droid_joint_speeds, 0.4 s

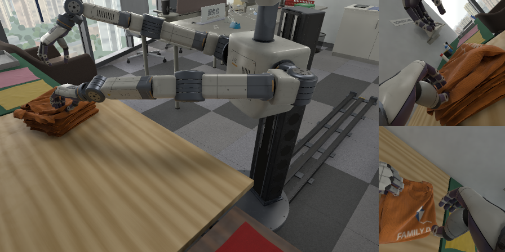R joints 106 33 -86 35 94 -70 -12, 766 -368 1028, 4 -3 -100, 97 24 3, 46, tips 15 16 124, 21 77 125, 4 78 125, -13 78 122, -27 80 109. L joints 94 -17 -118 26 136 -12 -28, 774 -224 895, 45 -31 -84, -51 68 -52, 12, tips 15 -33 124, 21 -59 125, 4 -60 125, -12 -60 122, -27 -62 109. Torso joints 537. Base. Camera 683 783 1387, -33 -77 -55, -92 40 0

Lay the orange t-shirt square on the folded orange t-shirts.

[0.00, 0.00, 0.00, 0.00, 0.00, 0.00, 0.00, 0.51, 0.000, 0.000, 0.000, 0.000, 0.000, 0.000, 0.000, 0.000, 0.000, 0.000, 0.000, 0.000, 0.000, 0.000, 0.000, 0.00, 0.00, 0.00, 0.00, 0.00, 0.00, 0.00, 1.00, 0.002, -0.037, -0.013, 0.000, 0.016, -0.007, 0.000, 0.016, -0.005, 0.000, 0.015, 0.000, 0.000, 0.012, 0.000, 0.000, 0.000, 0.000, 0.000]
